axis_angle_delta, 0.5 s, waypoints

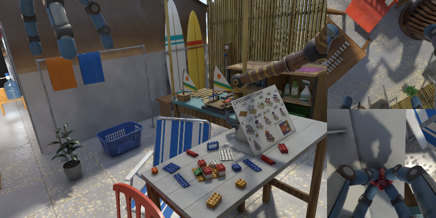R 666 -544 44, 0 0 -100, 60 -80 0, 25, tips 0 -21 178, 22 0 178, 0 23 178, -22 0 178. L 368 477 633, 0 0 -100, 0 -100 0, 195, tips 0 110 179, 110 0 179, 0 -110 179, -110 0 179. Base. Camera -65 572 642, 75 -57 -33, -63 -77 -10

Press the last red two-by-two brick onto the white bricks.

right position: 2.5 10.6 3.1; rotation: 0.04 0.04 1.00 6.5; gripper: 1.0; thumb: 0.0 2.2 -1.4; index: -3.1 0.0 -2.1; middle: 0.0 -3.3 -2.1; ring: 3.2 0.0 -2.1
left position: 0.0 0.1 0.0
base: 0.0 0.0 0.0
